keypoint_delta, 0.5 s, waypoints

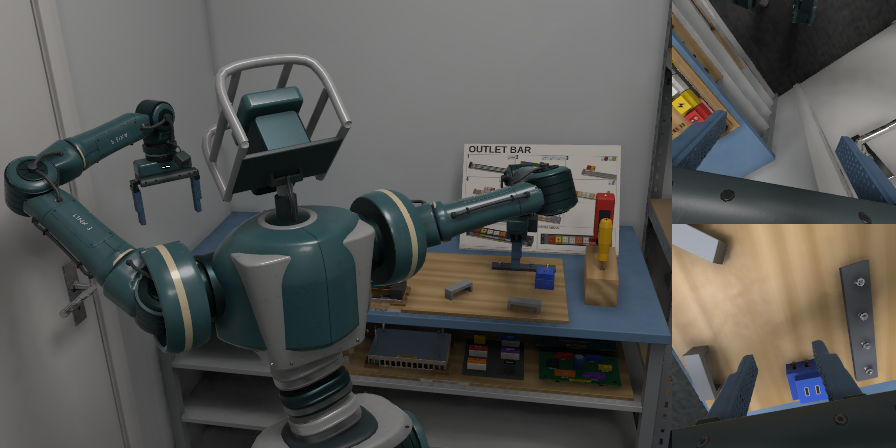R 397 751 1565, 0 100 0, 29 0 96, 56. L -383 521 1401, 0 100 0, -87 0 -49, 110. Base. Camera 836, -2 38 93, 100 6 0

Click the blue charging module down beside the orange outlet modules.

R570513500501501501501501501 L500500500 B500500500
